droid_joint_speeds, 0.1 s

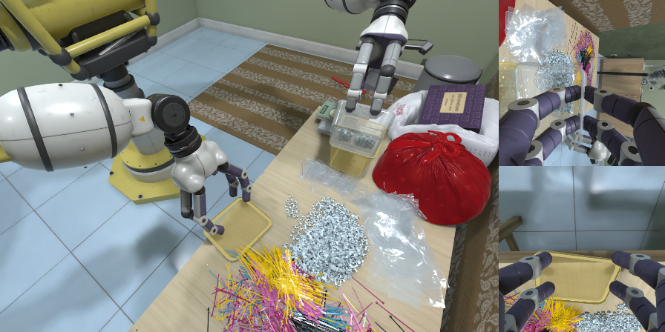R joints 104 30 -113 109 68 -66 -7, 751 -149 435, 34 2 -94, -6 100 0, 101, tips 30 -63 235, 29 64 234, -29 63 235, -29 -63 235. L joints 86 41 -73 70 -53 59 -64, 960 201 677, 22 -83 -51, 7 -51 86, 0, tips 29 11 233, 29 -10 233, -29 -11 233, -29 10 233. Torso joints 260. Camera 1078 -365 1080, -45 46 -77, 78 63 -7

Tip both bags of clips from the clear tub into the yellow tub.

[0.00, 0.00, 0.00, 0.00, 0.00, 0.00, 0.00, 0.50, 0.000, 0.000, 0.000, 0.000, 0.000, 0.000, 0.000, 0.000, 0.000, 0.000, 0.000, 0.000, 0.00, 0.00, 0.00, 0.00, 0.00, 0.00, 0.00, 1.00, 0.000, 0.000, 0.000, 0.000, 0.000, 0.000, 0.000, 0.000, 0.000, 0.000, 0.000, 0.000, 0.000]
